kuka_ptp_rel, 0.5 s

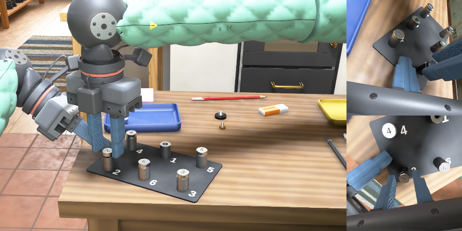R joints 87 38 -86 103 -92 93 -43, 765 -105 865, -1 -1 -100, -95 -31 1, 30. L joints 68 10 -63 65 115 -102 -66, 804 -128 838, -66 -48 -59, -71 64 28, 0. Torso joints 526. Camera 234 258 1227, 65 -62 -43, -69 -73 1

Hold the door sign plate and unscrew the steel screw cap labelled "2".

R: PTP_REL {A1 1.24, A2 0.10, A3 -0.48, A4 0.03, A5 1.09, A6 -0.20, A7 59.67}
L: PTP_REL {A1 0.54, A2 0.05, A3 0.22, A4 0.30, A5 0.46, A6 -0.23, A7 0.69}
SET_torso({t1 -11.1})
